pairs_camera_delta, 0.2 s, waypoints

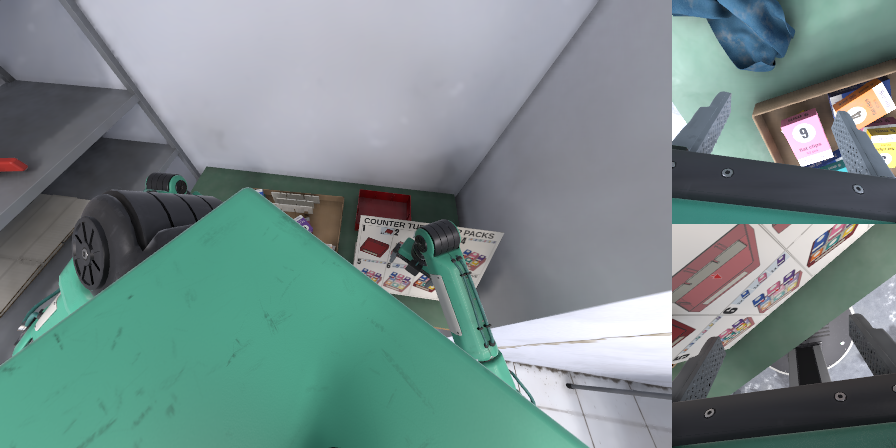R 222 141 672, 0 52 85, 77 55 -34, 110. L -472 1 802, -1 51 86, 59 -69 42, 90. Base. Camera 1657, 0 -52 -85

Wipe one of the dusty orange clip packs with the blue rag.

R: position x=+1 y=+0 z=+1 rotation rx=+0.1 ry=+0.0 rz=+0.0 | L: position x=-10 y=+2 z=+0 rotation rx=-0.1 ry=-1.6 rz=-2.5 | base forward=+0 left=+0 turn_left=+0.0
